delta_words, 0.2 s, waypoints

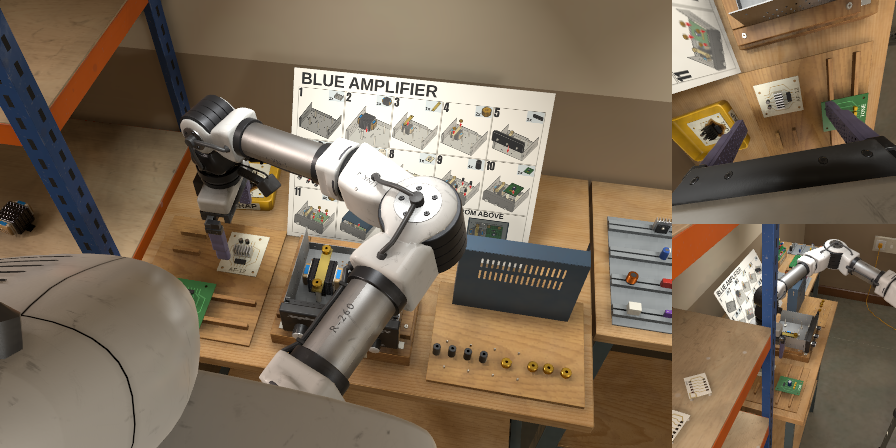R -207 859 710, -1 100 1, -21 0 -98, 110. Base. Camera 961, -3 77 63, 100 4 0

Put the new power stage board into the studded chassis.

R down 10 away 2 tipaway 0 close 12
